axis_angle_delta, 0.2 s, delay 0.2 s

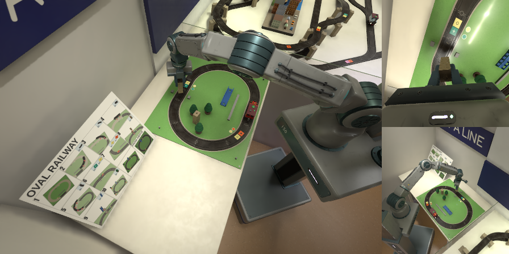R 507 -450 921, 0 1 -100, -98 18 0, 23. Base. Camera 652 192 1617, -16 -48 -86, -96 28 2

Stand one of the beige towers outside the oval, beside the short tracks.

position: 2.9 -5.0 -1.8; rotation: 0.01 -0.01 -1.00 26.6; gripper: 1.4
base: 0.0 0.0 0.0
